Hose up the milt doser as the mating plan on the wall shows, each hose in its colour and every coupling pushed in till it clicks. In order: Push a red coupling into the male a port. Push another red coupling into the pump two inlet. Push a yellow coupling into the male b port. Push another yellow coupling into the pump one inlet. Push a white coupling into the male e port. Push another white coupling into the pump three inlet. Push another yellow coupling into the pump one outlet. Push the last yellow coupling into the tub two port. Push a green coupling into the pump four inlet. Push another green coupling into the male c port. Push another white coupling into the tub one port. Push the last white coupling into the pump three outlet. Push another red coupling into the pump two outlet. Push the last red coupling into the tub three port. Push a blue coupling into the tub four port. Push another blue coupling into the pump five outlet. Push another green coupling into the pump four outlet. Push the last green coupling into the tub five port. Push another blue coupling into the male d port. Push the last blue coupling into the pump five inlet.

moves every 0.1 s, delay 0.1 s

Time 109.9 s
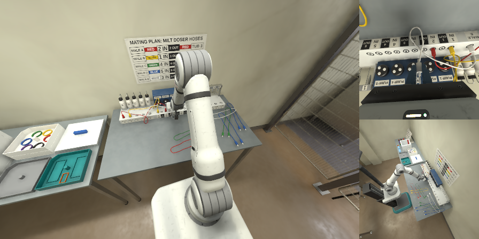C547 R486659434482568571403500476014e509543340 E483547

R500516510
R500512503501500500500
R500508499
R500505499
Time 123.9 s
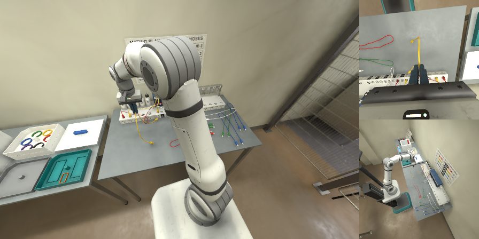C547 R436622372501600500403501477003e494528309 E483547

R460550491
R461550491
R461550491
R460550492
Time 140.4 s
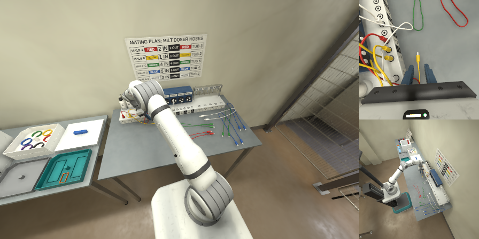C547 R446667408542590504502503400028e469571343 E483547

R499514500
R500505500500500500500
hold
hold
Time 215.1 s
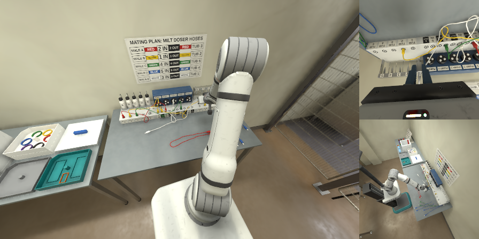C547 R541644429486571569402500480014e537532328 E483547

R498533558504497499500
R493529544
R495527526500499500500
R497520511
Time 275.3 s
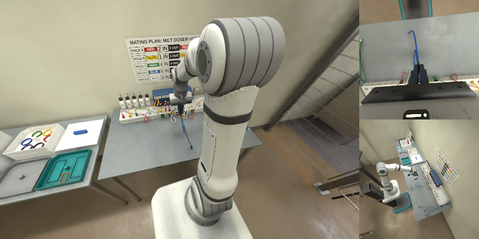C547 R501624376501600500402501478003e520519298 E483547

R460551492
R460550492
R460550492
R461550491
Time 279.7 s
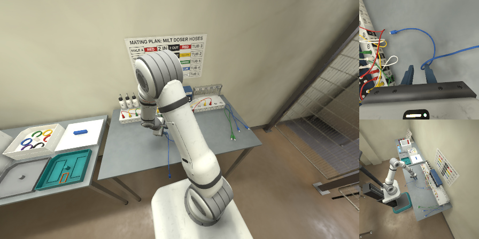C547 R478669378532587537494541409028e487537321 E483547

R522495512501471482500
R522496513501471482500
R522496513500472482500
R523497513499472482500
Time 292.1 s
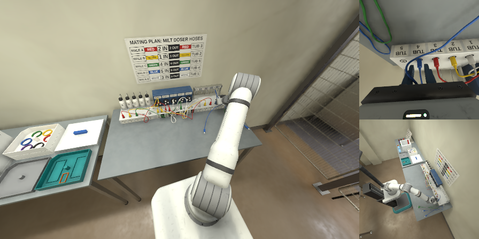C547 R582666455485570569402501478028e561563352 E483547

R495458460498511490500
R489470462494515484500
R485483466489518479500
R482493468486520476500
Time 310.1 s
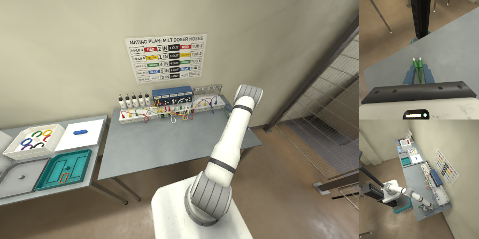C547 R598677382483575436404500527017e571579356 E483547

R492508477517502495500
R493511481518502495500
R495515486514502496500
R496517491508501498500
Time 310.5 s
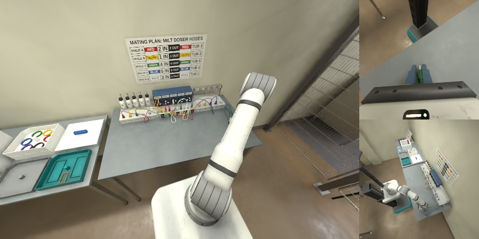C547 R595681373486588455404500529014e570562347 E483547

R498516495504500499500
R499512498502500499486
R500507499
hold
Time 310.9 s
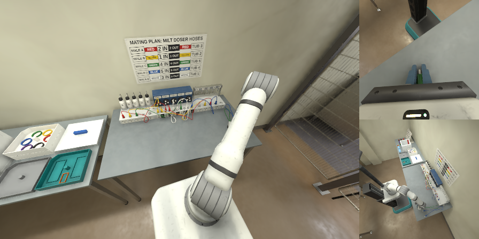C547 R594687371488591460405500530008e570560345 E483547

hold
R500500500
R496499498
R492498495
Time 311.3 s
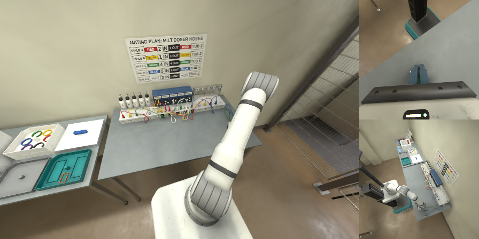C547 R594687371488591460405500530005e570560345 E483547

R487498492
R485499491
R486501493
R490501495499500501510
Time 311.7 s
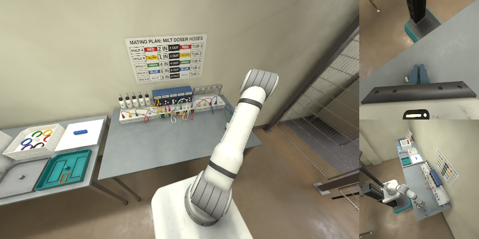C547 R589687368488591460405500530005e568558345 E483547

R494500497499500501509
hold
hold
R501499499
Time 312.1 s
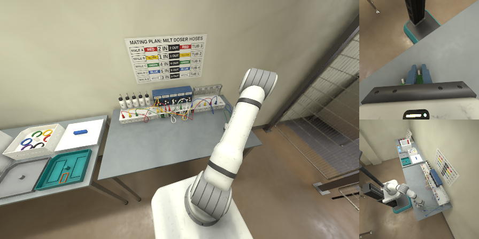C547 R586687366487591460405500530014e567557345 E483547

R500492499495500501500
R500485500490500503514
R502480509485500505500
R506478518483500506500
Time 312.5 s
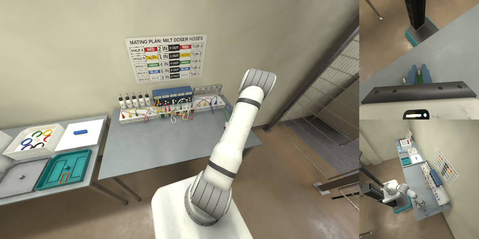C547 R587684366486588454405500530014e567558346 E483547

R509483528484500505500
R510489532487500504500
R509495528491500503500
R506498521495500502500
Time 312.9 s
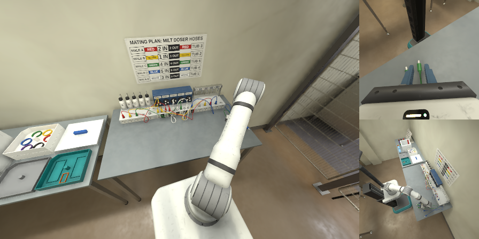C547 R590676378480573435405500530028e568570353 E483547

R503499511
R501500503499500500500
hold
hold
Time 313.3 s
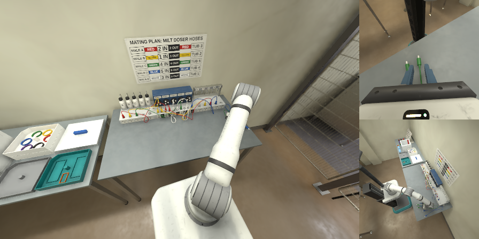C547 R592676382479571433405500530028e569578357 E483547

hold
R498502494
R497505487500499500500
R496510482500498500500
R496515481500497500500
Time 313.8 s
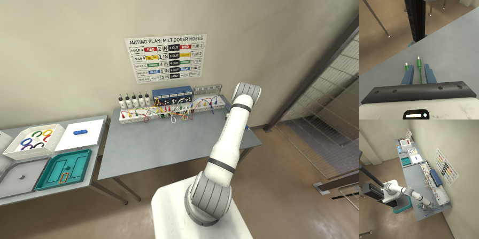C547 R591677380479571433404500530028e569576356 E483547

R497519486
R498520492
R499516497
R500511499
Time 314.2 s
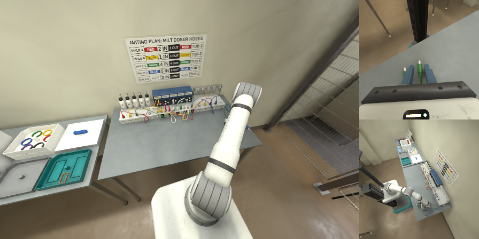C547 R590684374481571432404500527028e569577356 E483547

hold
R500503500
R500503500500500500472
hold
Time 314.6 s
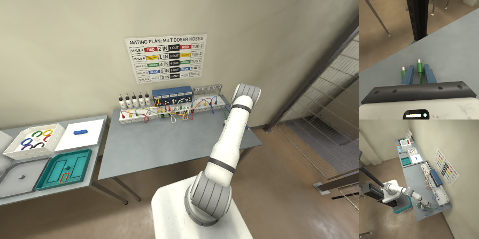C547 R590687374481571432404500527028e570579357 E483547

hold
hold
hold
hold
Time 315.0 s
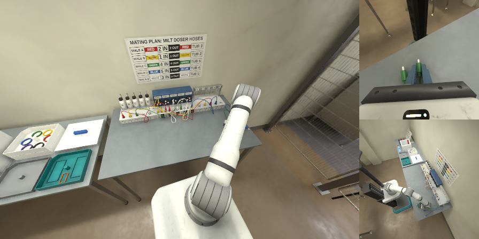C547 R589687374481570432404500527013e570579357 E483547

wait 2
R500491500502499499500
R497477501503498498500
R488462507507496495500
R478456513511493492500
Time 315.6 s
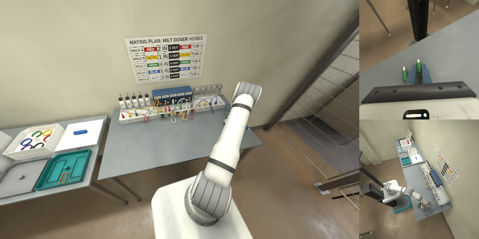C547 R589683374482572433403500526013e568574355 E483547

R471459520517490488500
R466466523522488485500
R463472525526487486500
R461476527528486488500
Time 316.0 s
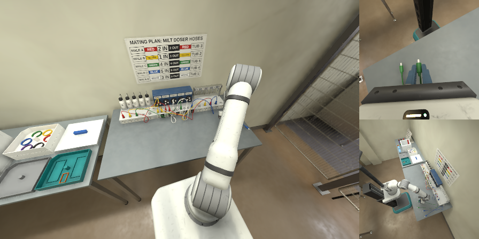C547 R578667381503587450402512514013e552552347 E483547

R460480530530487491500
R457482533531487494500
R455484536531487498500
R453487538531488501500
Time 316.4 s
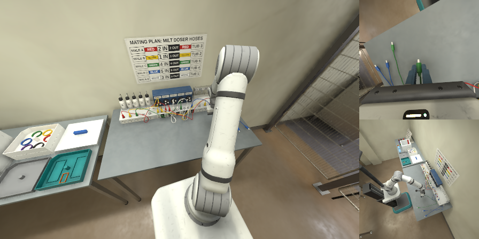C547 R561658393522597492403522503013e536535333 E483547

R452491541531489506500
R451494543530489509500
R457496539526490510500
R462500534521491510500
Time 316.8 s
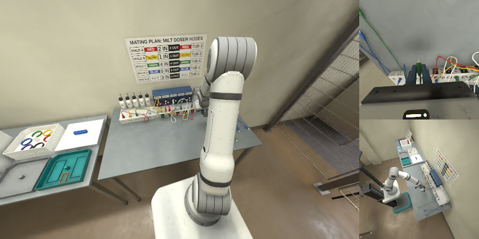C547 R544654407516593532402518496013e529530326 E483547

R466502532519493510500
R464505539518493511500
R460508546517492510500
R461515549512492507500
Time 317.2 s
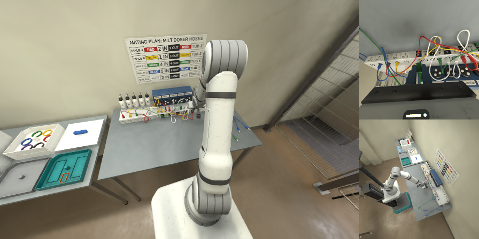C547 R528654422498580560401506488013e527534331 E483547

R468518547507494503500
R479520538504496501500
R489519527
R497518514
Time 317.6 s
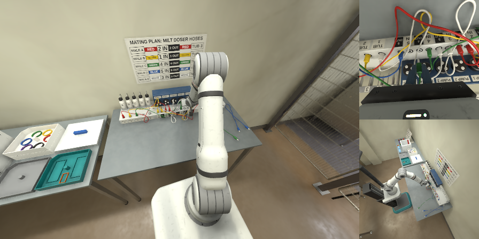C547 R512660442484570570402500478013e523545345 E483547

R500514505
R501510500
R501506500
R501503500
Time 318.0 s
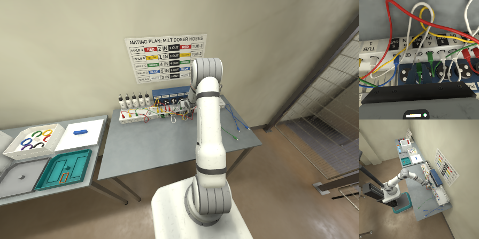C547 R510666445484569570402500478013e522550350 E483547

hold
R500501500
hold
hold
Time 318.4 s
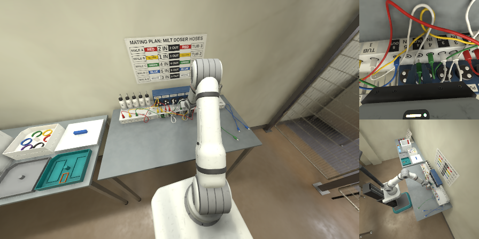C547 R511667445484569570402500478013e522551350 E483547

hold
R499502499
R499504498
R499505498
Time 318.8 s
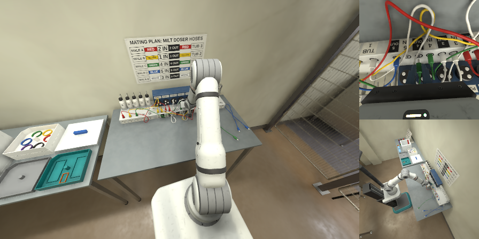C547 R510668445484569570402500478013e522551350 E483547

hold
hold
R500500500
hold
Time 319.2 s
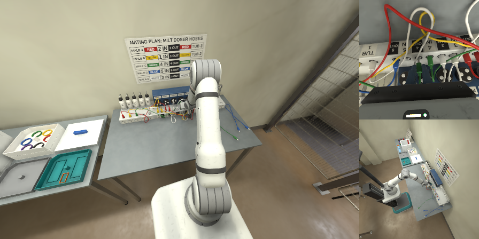C547 R510669445484569570402500478013e522551351 E483547

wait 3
R500500500
R500502500
R500505500
R500506500
R500506499
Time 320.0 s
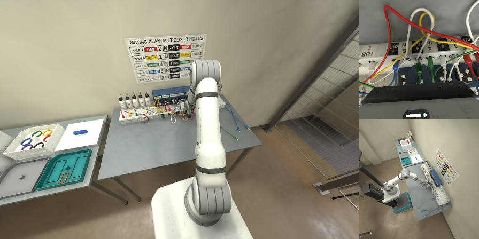C547 R510670445484569570402500478013e522552352 E483547

R500506499499500500500
R500507499
R500507499
hold
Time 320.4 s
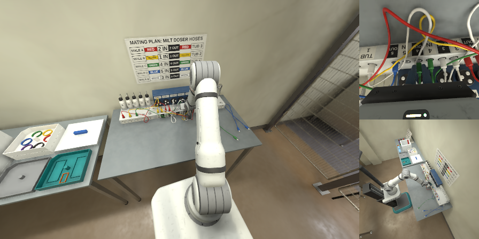C547 R510671445484569571402500478013e522553353 E483547

hold
hold
R500507499
R500510499498500499500
R500513499497500499500
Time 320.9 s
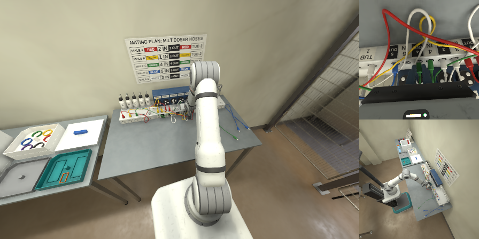C547 R510672446484569571402500478013e522554353 E483547

R500515499
R500515499
R500512498497500500500
hold
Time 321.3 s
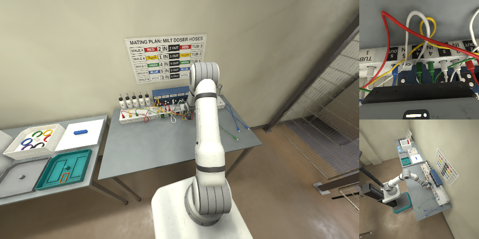C547 R510673446484569571402500478013e521555354 E483547

hold
R500504499498500499500
R500498500499500499500
R500496500
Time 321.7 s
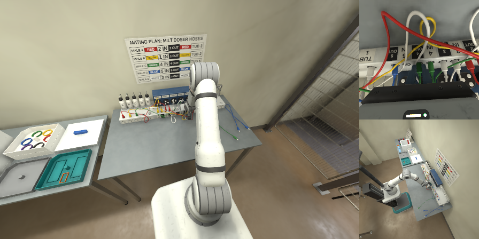C547 R510673445484569570402500478013e521555353 E483547

R500496500500500500500
hold
hold
R500499500
R500502500501500501510
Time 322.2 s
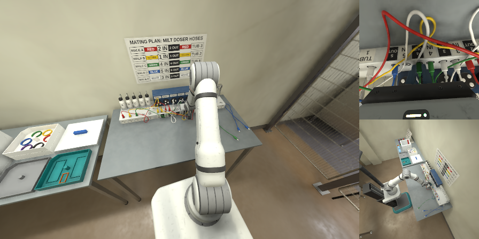C547 R510673445485570570402500478013e521554353 E483547

R500503500501500500509
hold
hold
R501501497
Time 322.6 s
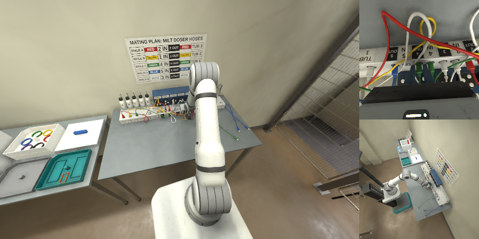C547 R510673446485569570402501478019e521555354 E483547

R503494490
R505483481500500501506
R507467473501500501500
R510456469501501500500
